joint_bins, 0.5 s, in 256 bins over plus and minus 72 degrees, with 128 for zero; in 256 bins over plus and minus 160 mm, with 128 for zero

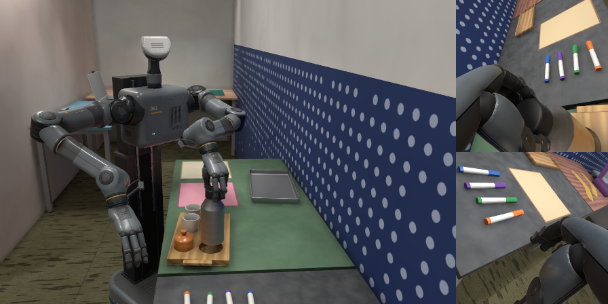R joints 16 92 -39 106 54 -39 54, 564 -477 130, 0 0 -100, 97 -23 0, 96, tips 17 -13 122, 29 106 123, 6 107 125, -18 107 121. L joints 80 11 -69 78 44 -76 68, 607 -190 231, -1 0 -100, -96 28 1, 41, tips 17 -16 123, 26 -74 125, 6 -73 125, -14 -43 56. Torso joints 667. Base. Camera 1382 -973 736, -64 70 -31, 74 68 2

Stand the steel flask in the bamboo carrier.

128 128 128 128 128 128 128 255 128 128 128 128 128 128 128 128 128 128 128 128 126 127 126 127 126 130 129 69 128 128 128 128 128 128 128 128 128 128 128 128 128 128 128 128
